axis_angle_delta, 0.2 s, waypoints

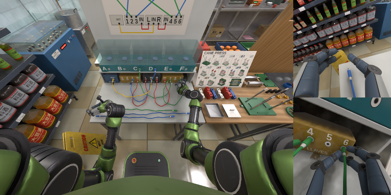R 718 -299 871, 97 -8 -21, 2 -91 42, 0, tips 0 -9 146, 12 19 146, -12 -2 141. L 414 363 926, 0 94 -34, 91 -14 -38, 26, tips 0 22 146, 12 -21 147, -12 -21 147. Base. Head 0 55. Camera 107 0 1503, 57 0 -82, 0 -100 0

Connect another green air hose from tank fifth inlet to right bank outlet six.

right position: -0.7 -0.1 0.2; rotation: -0.15 -0.98 -0.14 0.2; gripper: 0.0; thumb: 0.0 0.8 -0.3; index: 0.0 0.0 0.0; middle: 0.0 0.4 0.1
left position: -0.1 -0.1 0.0; rotation: -0.06 -0.45 -0.89 0.4; gripper: 2.6; thumb: 0.0 0.0 0.0; index: 0.0 0.0 -0.1; middle: 0.0 -0.1 -0.1
base: 0.0 0.0 0.0
head: -0.2 0.0
